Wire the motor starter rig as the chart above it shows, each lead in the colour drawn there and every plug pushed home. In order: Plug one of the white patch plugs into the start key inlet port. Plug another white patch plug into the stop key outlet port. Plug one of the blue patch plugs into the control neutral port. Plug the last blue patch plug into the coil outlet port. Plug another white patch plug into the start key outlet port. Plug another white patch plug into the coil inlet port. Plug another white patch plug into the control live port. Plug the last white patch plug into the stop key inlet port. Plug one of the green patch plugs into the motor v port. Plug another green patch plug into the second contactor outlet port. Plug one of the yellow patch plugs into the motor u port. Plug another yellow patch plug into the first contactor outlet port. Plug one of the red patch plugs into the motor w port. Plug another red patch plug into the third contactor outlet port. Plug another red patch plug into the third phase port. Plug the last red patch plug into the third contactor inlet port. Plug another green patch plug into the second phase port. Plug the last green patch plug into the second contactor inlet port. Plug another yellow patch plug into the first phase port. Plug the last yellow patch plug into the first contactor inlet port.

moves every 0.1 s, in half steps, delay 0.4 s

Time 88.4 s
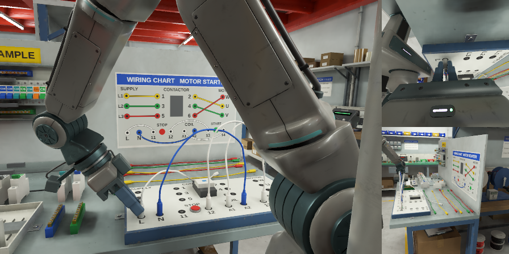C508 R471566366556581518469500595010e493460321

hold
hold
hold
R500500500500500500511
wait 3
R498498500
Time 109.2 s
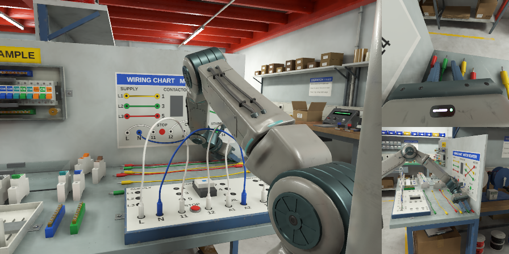C508 R548573492570557543552501415024e506491394

R504478485497502505500
R503472469494502513500
R504472451487502522500
R508472432481504531500
R509472416478504538500
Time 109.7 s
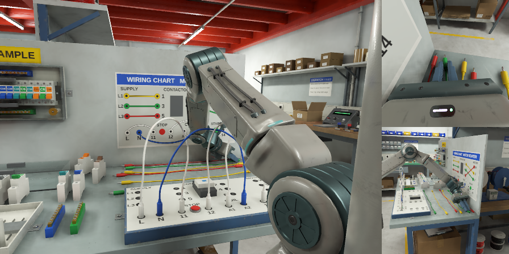C508 R548573492570557543552500415010e507491394

R510472405475506544500
R508474398471506547500
R509474389471506551500
R510476385470506553500
R510476381470506555500
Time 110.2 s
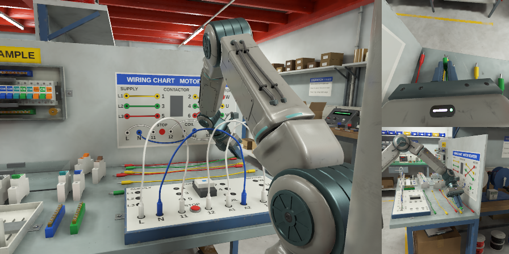C508 R550566477556576533550500414010e520474385

R510480381470506557500
R508482381472506557500e548476444
R507484386472506555500
R505488392474506553500
R507492400475506550500
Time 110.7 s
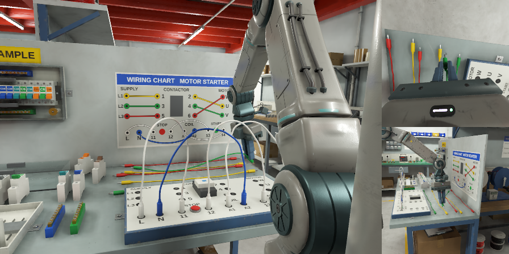C508 R552560448517598509546500411010e543458368

R506496406479504546500
R504500420482504539500
R502504437485502531500
R501510457489502522500
R501514480
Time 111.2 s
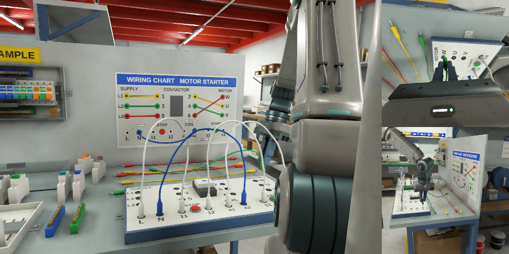C508 R555556419469594486542500409010e554454356

R501514494
hold
hold
hold
R500502500
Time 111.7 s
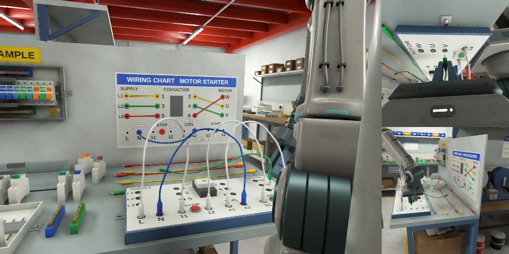C508 R555558405447582478539500408010e559455356

R500506500
R500510500498500502500
R500512500
R498510498
R493508497
R493506497
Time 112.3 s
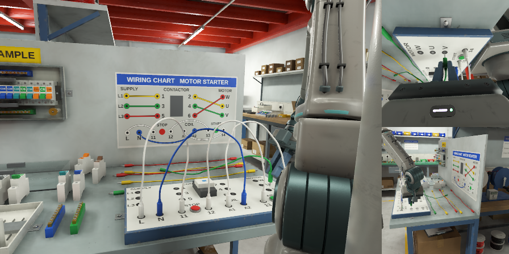C508 R555559405448582478540500408010e560455357

R498506498
R500508500
R500510502
R500512502
R500514502
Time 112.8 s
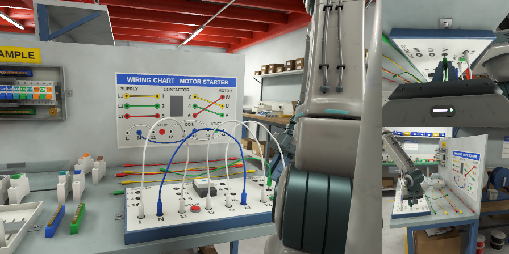C508 R554562404447582477540500408010e560456358

R500514502
R500516500
R500518500
R500516500
hold
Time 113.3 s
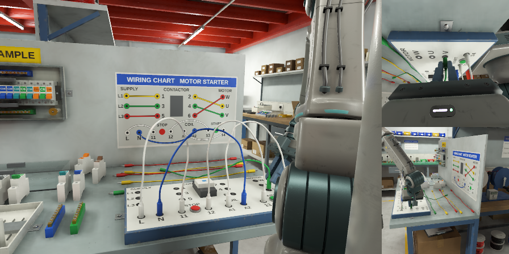C508 R554564405447581477540500408011e561457360

hold
R500508500
R500504500
R500502500
hold
hold
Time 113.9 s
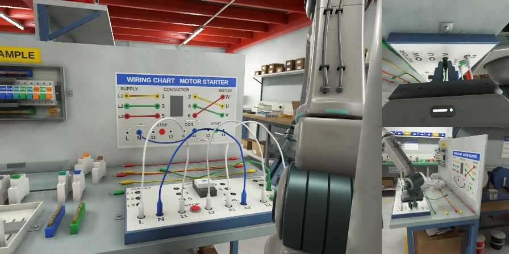C508 R554565405446581477540500408011e562457361

R500502500500500498510
R500502500500500498508
hold
hold
R502496502
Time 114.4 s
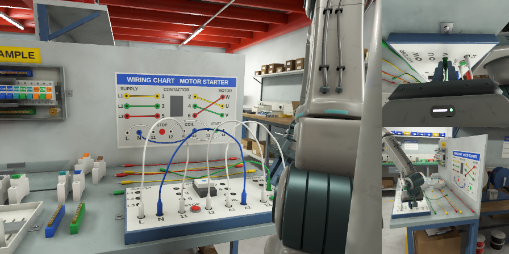C508 R554565405446581477539500408011e562457360

R509488503
R515478506500500502500
R522466509
R528458514
R533452515
R531452515500502498500
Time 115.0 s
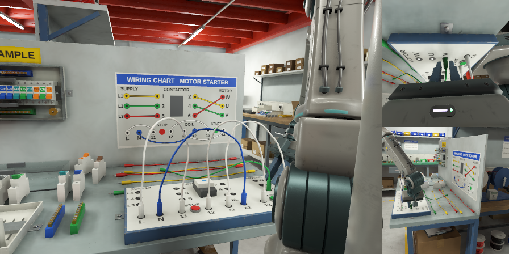C508 R555564405447582477540500408019e561457360

R521458519503512493500
R508468523504526487500
R494476527505536481500
R486482528505544477500
R478486530502552475500
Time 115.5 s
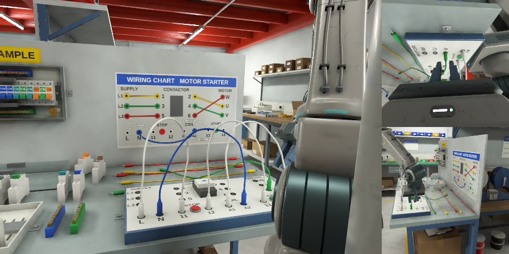C508 R562553408447582477539500408019e562456357

R473490533500556472500
R467494534497560470500
R461496532495564470500
R456498529491566471500
R454500529488568474500
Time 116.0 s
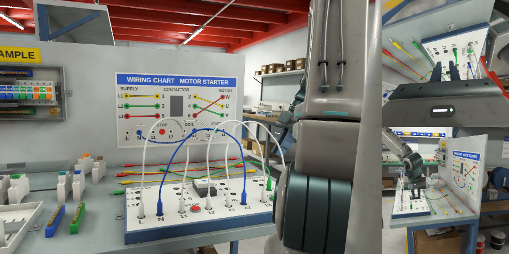C508 R561547415457590497505499400019e554451348

R452502530484570476500
R448504528482572478500
R443506527481574481500
R441506527477576483500
R440508528474580488500
